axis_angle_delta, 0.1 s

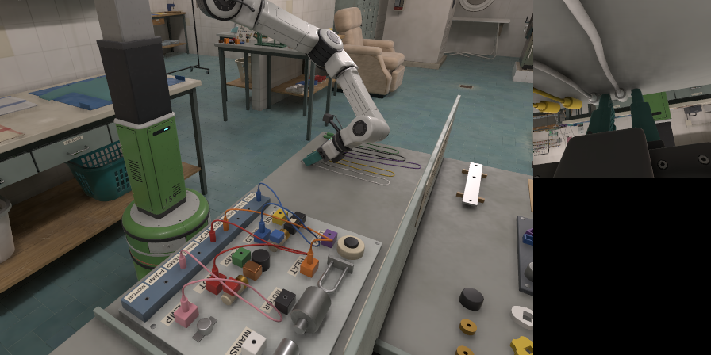R 598 90 22, -76 1 -64, -1 -100 0, 22. Base. Camera 1000 -837 535, -45 73 -50, 85 52 -1

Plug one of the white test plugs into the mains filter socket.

position: -0.1 0.0 -0.4; rotation: 0.12 -0.98 -0.13 0.2
base: 0.0 0.0 0.0
